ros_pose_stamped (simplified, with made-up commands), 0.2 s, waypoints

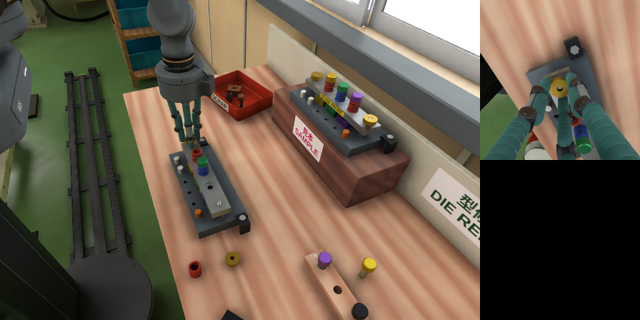R 451 8 84, 0 0 -100, 94 35 0, 27. Base. Camera 336 -571 580, 28 65 -70, 92 -39 1
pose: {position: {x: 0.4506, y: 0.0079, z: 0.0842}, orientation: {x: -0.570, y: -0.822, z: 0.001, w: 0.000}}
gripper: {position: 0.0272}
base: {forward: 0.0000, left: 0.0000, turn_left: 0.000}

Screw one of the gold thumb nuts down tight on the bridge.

pose: {position: {x: 0.4495, y: 0.0084, z: 0.0839}, orientation: {x: -0.874, y: -0.485, z: 0.001, w: 0.000}}
gripper: {position: 0.0201}
base: {forward: 0.0001, left: -0.0004, turn_left: 0.000}
